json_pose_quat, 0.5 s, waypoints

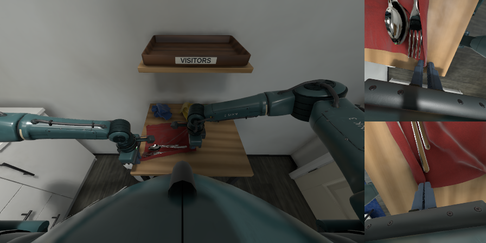R 411 -50 29, 0 0 -100, 100 4 0, 2. L 345 198 18, -1 -1 -100, -100 0 1, 10. Base. Head 0 48. Camera 108 0 536, 67 0 -74, 0 -100 0
{"right": {"position": [0.411, -0.050, 0.029], "rotation": [0.000, 0.695, 0.719, 0.003], "gripper": 0.002}, "left": {"position": [0.345, 0.198, 0.018], "rotation": [0.006, 0.708, -0.706, 0.001], "gripper": 0.010}, "base": [0.000, 0.000, 0.000], "head": [0.001, 0.838]}

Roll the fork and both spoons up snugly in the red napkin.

{"right": {"rotation": [0.000, 0.698, 0.716, 0.003], "gripper": 0.003}, "left": {"position": [0.343, 0.198, 0.020], "gripper": 0.018}, "head": [0.003, 0.836]}
